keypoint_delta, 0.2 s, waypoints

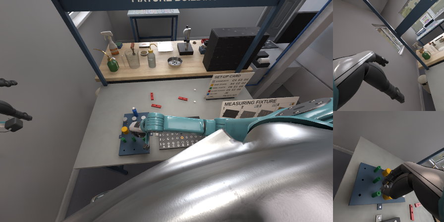R -144 582 240, 0 100 0, -90 0 43, 8, tips 15 34 124, 24 55 125, 6 58 125. L -462 274 226, -27 83 50, 39 56 -73, 96, tips 15 12 123, 21 -106 124, 4 -106 125. Base. Head -28 56. Camera 721, 0 83 56, 100 0 0

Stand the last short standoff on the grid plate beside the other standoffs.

R550500524494501503508501496t500505499i499498499m500498499 L500500500500500500500500500
